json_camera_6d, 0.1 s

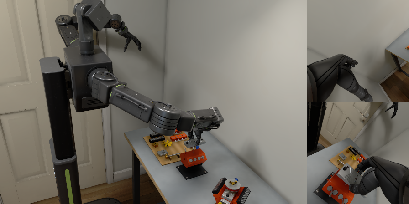R 191 181 1329, -2 89 45, -42 -42 81, 35, tips 13 16 104, 20 64 105, 5 64 105, -9 35 47, -18 35 43. L -131 -326 1771, -2 89 45, -92 16 -36, 81, tips 13 10 103, 18 -89 104, 3 -90 105, -11 -90 102, -24 -88 86. Base. Camera 940, 2 -89 -45
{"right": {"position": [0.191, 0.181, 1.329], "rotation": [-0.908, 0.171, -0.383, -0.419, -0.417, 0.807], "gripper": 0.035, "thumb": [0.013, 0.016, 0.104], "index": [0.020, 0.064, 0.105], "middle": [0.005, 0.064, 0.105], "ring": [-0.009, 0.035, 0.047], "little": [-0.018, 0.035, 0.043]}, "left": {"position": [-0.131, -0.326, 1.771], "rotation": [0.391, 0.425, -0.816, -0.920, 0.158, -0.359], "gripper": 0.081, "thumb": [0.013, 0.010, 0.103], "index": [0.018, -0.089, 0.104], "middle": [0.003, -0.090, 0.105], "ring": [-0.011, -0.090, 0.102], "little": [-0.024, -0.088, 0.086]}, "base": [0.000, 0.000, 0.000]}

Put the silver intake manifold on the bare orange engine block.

{"right": {"position": [0.191, 0.184, 1.331], "rotation": [-0.908, 0.171, -0.383, -0.419, -0.416, 0.807], "gripper": 0.021, "thumb": [0.014, 0.031, 0.101], "index": [0.019, 0.056, 0.104], "middle": [0.005, 0.055, 0.103], "ring": [-0.009, 0.036, 0.047], "little": [-0.018, 0.034, 0.044]}, "left": {"position": [-0.131, -0.326, 1.771], "rotation": [0.391, 0.425, -0.816, -0.920, 0.158, -0.359], "gripper": 0.081, "thumb": [0.013, 0.010, 0.103], "index": [0.018, -0.089, 0.104], "middle": [0.003, -0.090, 0.105], "ring": [-0.011, -0.090, 0.102], "little": [-0.024, -0.088, 0.086]}, "base": [0.000, 0.000, 0.000]}
